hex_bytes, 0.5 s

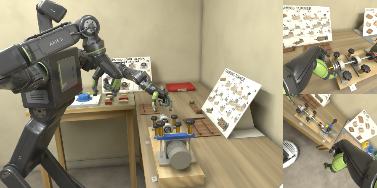R -136 239 786, -34 94 -3, 94 34 9, 26, tips 15 18 124, 15 75 126, 7 44 74, -10 40 66, -22 39 60. L 90 454 1187, 5 78 -62, -100 0 -7, 40, tips 15 -9 125, 15 -85 125, 6 -43 74, -10 -40 65, -22 -39 59. Base. Camera 1407, -1 29 96, 100 5 0

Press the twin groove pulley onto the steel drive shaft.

7FF801800800800800BA28008008008008008008008008008008008008008008008C680384D7F35917F992C800800800800800800800800800800800800800800800800800800
